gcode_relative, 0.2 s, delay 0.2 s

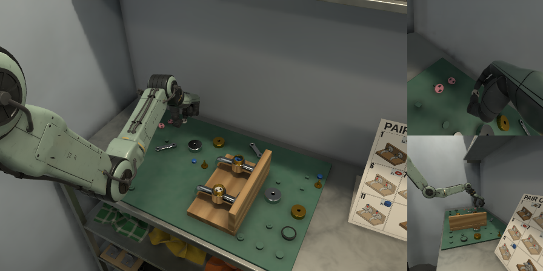R 691 243 53, 0 0 -100, 98 19 0, 8, tips 23 37 129, 24 73 131, 8 54 76, -14 51 67. Base. Camera 7 -443 841, 56 49 -66, 64 -77 -3

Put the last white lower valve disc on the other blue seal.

G91 G1 X-9.4 Y-38.5 Z16.0 A-0.3 B0.3 C0.4 S0.0
